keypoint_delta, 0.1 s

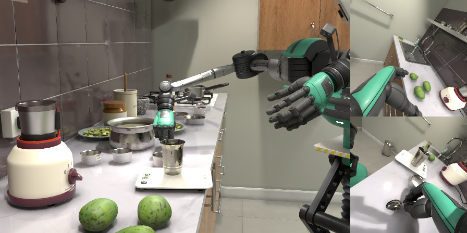R -18 382 1413, 7 100 -1, -10 0 -100, 0, tips 15 44 123, 23 53 125, 6 53 124, -10 43 56, -22 42 51. L 216 141 871, -86 44 26, 21 -15 97, 96, tips 15 12 123, 21 -106 124, 4 -106 125, -13 -107 122, -28 -104 102. Camera 1318, 0 19 98, 100 0 0

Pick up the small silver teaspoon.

R493499504514500492514499492t501505498i499497499m500499499r500500500l500500500
